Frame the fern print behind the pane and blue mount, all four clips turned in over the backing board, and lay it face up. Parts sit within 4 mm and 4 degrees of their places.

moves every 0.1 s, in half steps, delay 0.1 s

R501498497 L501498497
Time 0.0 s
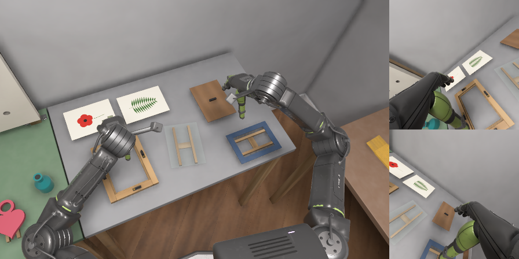C560 R550708399501600499461501592096t515488623i521606624m504606625r487607622l472604602e620702360 L464718366500600500538500408096t515512623i521394624m504394625r487393622l472396602e430703289

Lt507496501i500497499m500499500
Lt537474501i501491496m500491499r500496499
Lt557443487i503475486m500478495r498487495l497496497
Lt549419466i505470479m500462483r496472485l494491493
Lt509414454i504473478m500465480r496470480l490484486
Lt485441465i503485485m500479484l491484485
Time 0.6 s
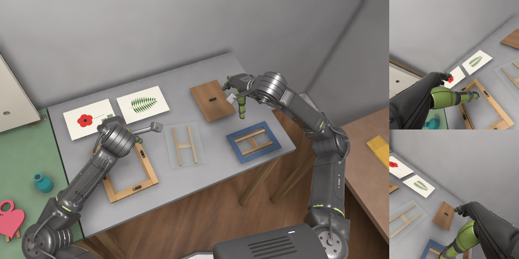C560 R550708399501600499461501592096t515488623i521606624m504606625r487607622l472604602e620702360 L464718366500600500538500408053t580428592i525365606m504355610r484366608l466388597e430703289

Lt479471484i501495495m501492492r499491492l495493493
Li501497497m501500499l498498497
Lt494502506i501506506m500529517r500512510l499502501
Lt491511513i502518514m500583513r503556522l502525513
Lt483517515i502526517m501605472r506596495l511566504
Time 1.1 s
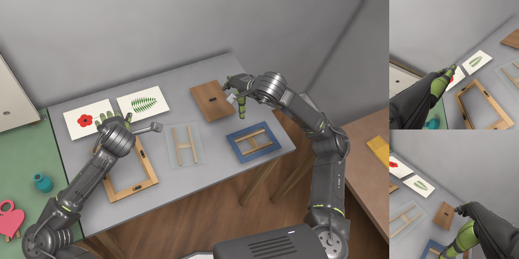C560 R550708399501600499461501592096t515488623i521606624m504606625r487607622l472604602e620702360 L464718366500600500538500408020t557401581i527364605m504369620r483366608l462384593e430703289

Lt478519513i502521512m501573442r506585451l516576470
Lt483509504r504543442l511548450
Lt492505501i500505502r501508464l507513464
Lt498502499m500500493r500500488
Lt500503501m500499495r500500495l501499495
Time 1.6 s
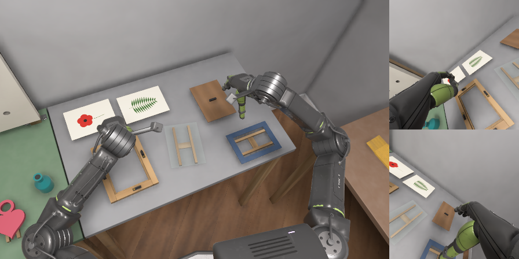C560 R550708399501600499461501592096t515488623i521606624m504606625r487607622l472604602e620702360 L464718366500600500538500408000t533419594i529390621m505461568r490463562l478464559e430703289

Lt500502500m500498496l500498497 B504503501
Lm500499498l500499498 B515509504
Lt499501500l500500499 B528517507
B538524509
B542527510
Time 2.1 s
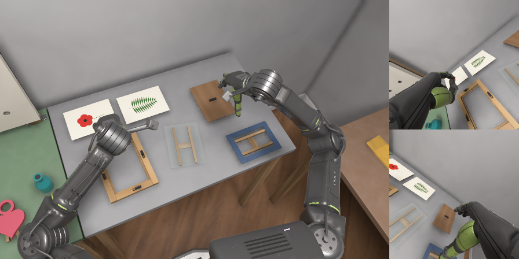C560 R541707404500600499460501592096t515488623i521606624m504606625r487607622l472604602e607702368 L456717370500600500539500408000t533422594i529390621m505460564r490462559l478462555e420703293

B540525510
B531519508
B518512504
hold
hold
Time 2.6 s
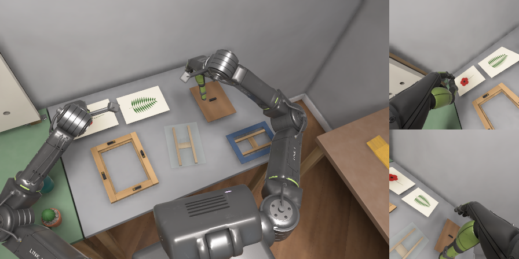C560 R519708416501600499458502591096t515488623i521606624m504606625r487607622l472604602e592702379 L435719379501600499542499409000t533422595i529390621m505460564r490462558l478463555e405702300

hold
hold
hold
hold
hold
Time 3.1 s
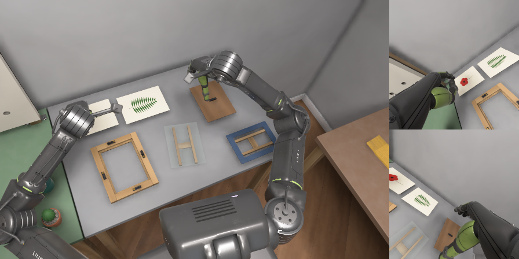C560 R521708415501600499458501591096t515488623i521606624m504606625r487607622l472604602e592702379 L437718379501600500542499409000t533422595i529390621m505460564r490462558l478463555e406703300

hold
hold
hold
R505512497481514512500t500510501i500490501m500489500r500489500l500492504e512492497 L532530510502526499500
R510524494463530523500t500512501i500488501m500488500r500488500l500491505e522502493 L567562520502552499500
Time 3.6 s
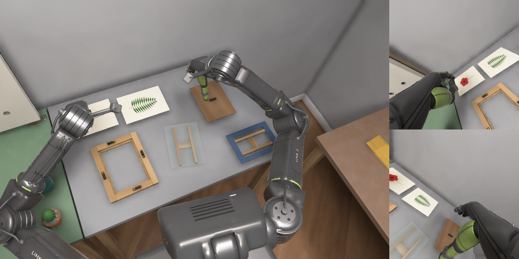C560 R521709414497600494461505592096t515491624i521602625m504603625r488604622l472602603e593702378 L439720379501600500535500406000t533422595i529390621m505460564r490462558l478463555e406704300

R515528493456538528500t500513501i500487500m500488500r500489500 L582578522503562501500
R514528492455538526500t500512500i500489500m500488500r500488500l501493503 L582574522504562500500
R512530490454540521500t500512500i500488500m500488500r500488500l501491503 L582576522503562498500
R512528490455540519500t500512500i500488500m500488500r500488500l500490502 L580574523503560498500
R512528490454540517500t500511500i500488500m500488500r500488500l500487501e522508491 L579574521503560498500
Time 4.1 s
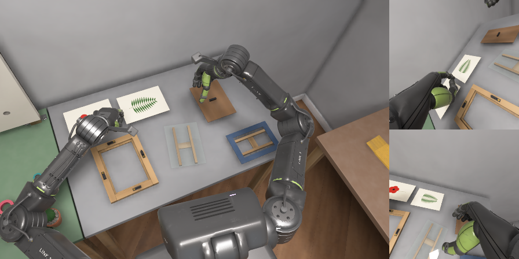C560 R523716411470588463489535593059t515509624i521583625m504584625r488585622l473589609e598707376 L459739385502600502484502401000t533422595i529390621m505460564r490462558l478463555e411717303

R512528490453542515500t500510500i500488500m500488500r500488500l500489500e522506491 L579574521503562498500
R511526488454544513500t500509500i500490500m500489500r500489500l500490500 L580574523503562498500
R510526489454542510500t500509500i500495500m500495500r500495500l500491500 L578572522503560498500
R510526489453542508500t500503500i500497500m500496500r500496500l500497500 L562558516504548500500
R509526487453542504500t500503500l500497500 L542540511504536500500
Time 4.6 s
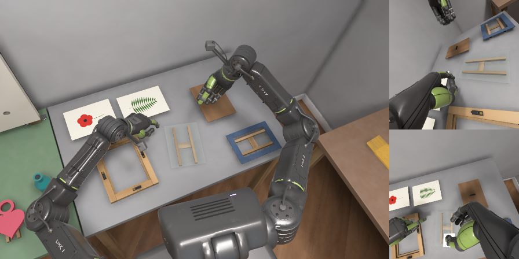C560 R525723409442563448515571569029t515524625i521568625m504569625r488570622l472572610e603711374 L481759391504600502434504425000t533422595i529390621m505460564r490462558l478463555e422726311

R509524485452542502500t500504499i500497499m500497499 L524522504503520498500
R509522485453542501500t500501500i500499500m500499500 L510508501502510499500
R508524486452544499500i500501500
R508524486452542499500t500499500m500501500
R508522486453542496500
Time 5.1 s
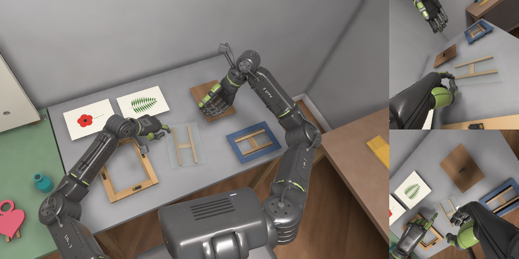C560 R527729406421539453533592521026t515526624i521567625m504567625r488568622l472570610e606716371 L485764393505600503425506435000t533422595i529390621m505460564r490462558l478463555e425728313

R508520486452542495500
R507520484452540495500
R507522484451540493500
R507520484450540491500 L501498497
R507518484451538490500
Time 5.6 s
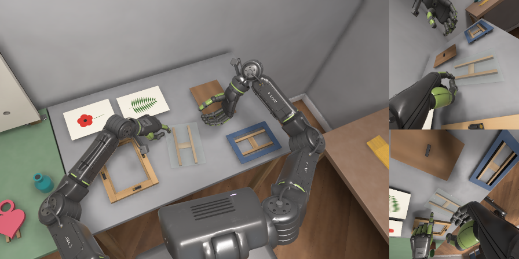C560 R528735403408526473535587465026t515526624i521568625m504567625r488568622l472570610e610719368 L485764393505600503425506434000t533422595i529390621m505460564r490462558l478463555e425728313

R505518485451538490500
R504518483449538490500
R505516485448536488500
R505516485449534487500
R505516485449534487500
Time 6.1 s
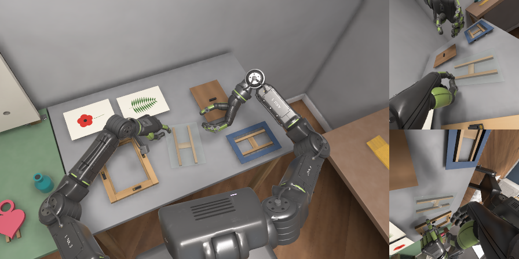C560 R530740400404528493522556420026t515526624i521568625m504568625r488568622l472570610e614722364 L486764393505600503425506434000t533422595i529390621m505460564r490462558l478463555e425728313

R505516485448534488500
R503516486448534488500
R503516486447534486500
R503516486447532486500
R503514489447530486500
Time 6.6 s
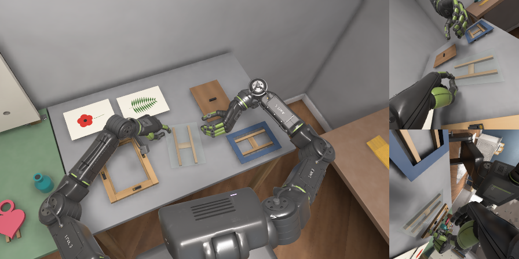C560 R531746398409541507496509400026t515526624i521568625m504568625r488568622l472570610e619723360 L486764393505600503425506434000t533422595i529390621m505460564r490462558l478463555e425728313

R503514489445530487500
R503514489445530487500
R503516489445528487500
R503516489444528490500
R504516491444528490500
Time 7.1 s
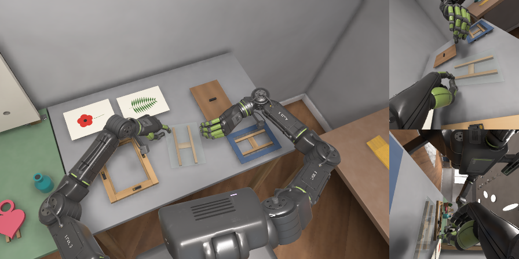C560 R532751395417555506468461413026t515526624i521568625m504568625r488568622l472570610e622724357 L486764393505600503425506434000t533422595i529390621m505460564r490462558l478463555e425728313

R504516491444526490500
R504516491443526491500
R505516492441526492500
R505516492441524492500
R505516492445524495500
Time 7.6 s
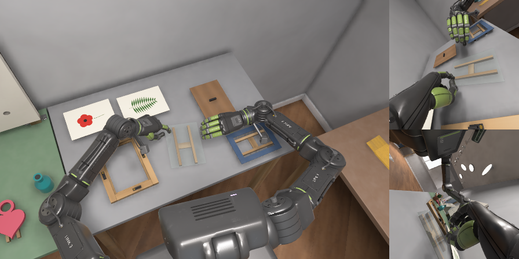C560 R534756393422562493446428455026t515526624i521568625m504568625r488568622l472570610e626725353 L486764393505600503425506434000t533422595i529390621m505460564r490462558l478463555e425728313

R502514492455520495500
R501510494467514497500
R500504496482508497500
R500502496492504498500
hold
